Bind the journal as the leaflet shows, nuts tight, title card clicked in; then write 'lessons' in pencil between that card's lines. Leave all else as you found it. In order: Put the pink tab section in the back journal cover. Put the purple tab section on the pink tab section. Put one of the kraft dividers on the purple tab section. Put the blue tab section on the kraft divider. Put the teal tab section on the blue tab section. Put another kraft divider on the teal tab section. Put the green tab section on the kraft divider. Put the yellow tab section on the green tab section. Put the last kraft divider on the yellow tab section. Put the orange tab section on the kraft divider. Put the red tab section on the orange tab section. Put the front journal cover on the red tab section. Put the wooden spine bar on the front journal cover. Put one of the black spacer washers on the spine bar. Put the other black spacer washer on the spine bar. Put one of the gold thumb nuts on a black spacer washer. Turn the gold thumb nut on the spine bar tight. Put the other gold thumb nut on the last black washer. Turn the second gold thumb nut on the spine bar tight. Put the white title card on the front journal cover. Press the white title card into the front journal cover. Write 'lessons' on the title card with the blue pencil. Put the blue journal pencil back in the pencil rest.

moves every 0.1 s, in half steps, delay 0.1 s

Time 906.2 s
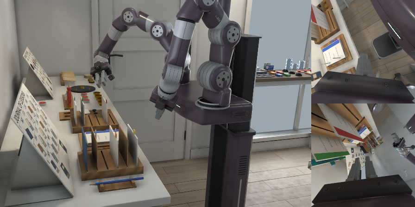C517 R437594636514547413593463496017e473517669 L507608566481585549589536473000e541494548

R396520537518468538500
R401534524516468538500
R411544509517470534500
R430544499513478528500
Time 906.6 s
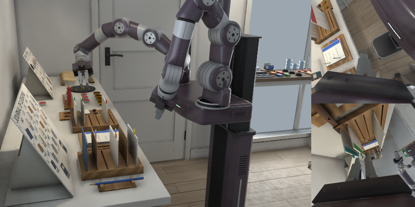C517 R415599645521562425598487517017e461531669 L506608566481585549589536473000e541494548

R452534493508484521500
R477518494505492513500
hold
hold
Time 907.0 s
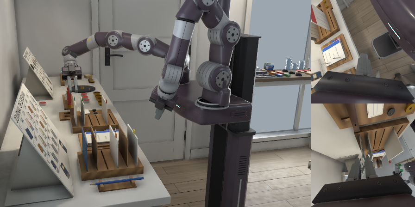C517 R404607645521571432596499529017e455543666 L506608566481585549589536473000e541494548

hold
hold
R506514484
R513532469
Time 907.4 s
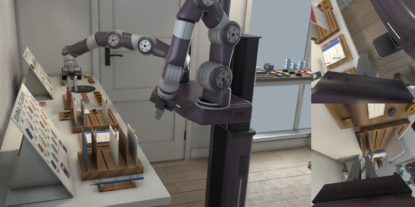C517 R404607645520571432596500529017e455543666 L507608566481585549589536473000e541494548

R516538461
R514532465
R510520479
R505506492500500500483
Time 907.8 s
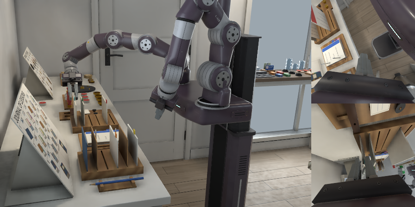C517 R406614638520571432596500529017e455543663 L507608566481585549589536473000e541494548

R502498498
hold
hold
hold
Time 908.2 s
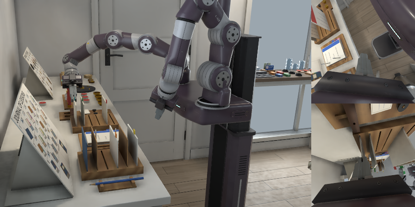C517 R407615637520571432596500529003e455543662 L507608566481585549589536473000e541494548

hold
R502494500
R502476500
R502454498
R505436494
R507428491
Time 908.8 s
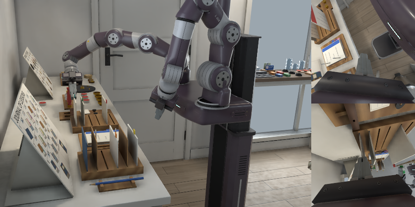C517 R406611637520571433596500529003e456540662 L506608566481585549589536473000e541494548

R508416485
R510406477
R516398461497504494500
R522400442493510487500
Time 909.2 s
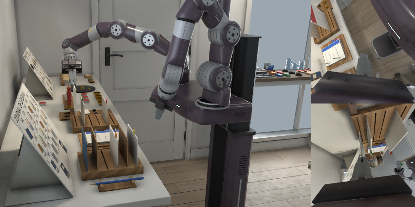C517 R407594634520571433596500529003e459529660 L506608566481585549589536473000e541494547

R527420418487520474500
R530444401480530464500
R531468393476534457500
R533484393476538455500
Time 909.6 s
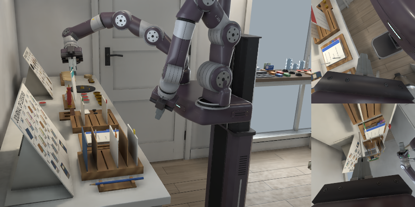C517 R412577618520561424598486515003e465519654 L507608565481585549589536473000e540494548

R536498403477538453500
R543506414475538453500
R552512427475540453500
R560518444476538455500
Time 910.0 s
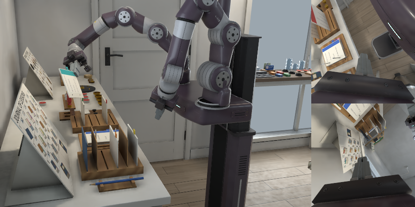C517 R419576596514540409589455494003e468514647 L507608565481585549589536473000e541494548

R571526459477538453500
R577532472477538453500
R584536485477538453500
R591542493476538455500
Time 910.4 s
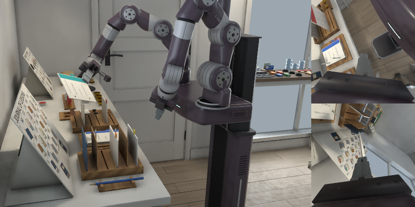C517 R432581586496521402566427482003e474512644 L507608565481585549589536473000e540494548

R594546504476536455500
R595550510478534456500
R589554513480532460500
R579556514482530464500
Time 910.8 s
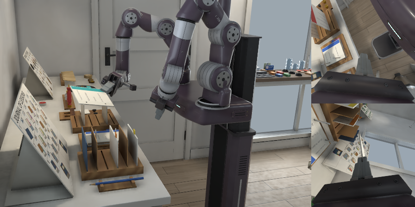C517 R452591586473509404532407482003e474517642 L507608565481585549589536473000e540494547

R561554514483526468500
R541550512488520477500
R525550511491512485500
R511550509493508489500
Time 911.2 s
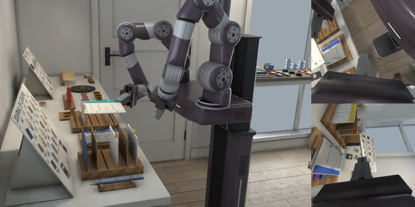C517 R465603588456505410507401490003e469534638 L507608565481585549589536473000e540494548

R495548510
R485546510500502498500
R483544510
R485538509
